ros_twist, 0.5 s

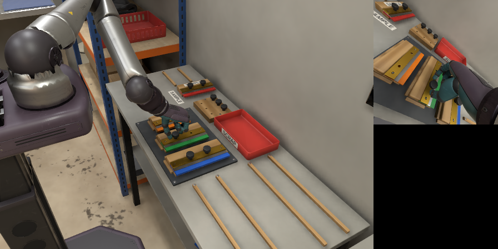R 406 -6 904, 0 0 -100, 100 0 0, 17, tips 12 25 125, 19 68 125, 6 45 69, -10 41 62, -22 41 56. Base. Camera 76 -731 1552, 36 71 -61, 89 -46 0

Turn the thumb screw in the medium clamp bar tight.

twist: {linear: {x: 0.000, y: 0.000, z: 0.000}, angular: {x: 0.00, y: 0.00, z: 0.00}}
gripper: {position: 0.000}
thumb: {thumb_x: 0.008, thumb_y: 0.036, thumb_z: -0.001}
index: {index_x: -0.003, index_y: -0.035, index_z: -0.005}
middle: {middle_x: 0.000, middle_y: 0.000, middle_z: 0.000}
ring: {ring_x: 0.000, ring_y: 0.000, ring_z: 0.000}
little: {little_x: 0.000, little_y: 0.000, little_z: 0.000}
cmd_vel: {linear: {x: 0.000, y: 0.000}, angular: {z: 0.000}}
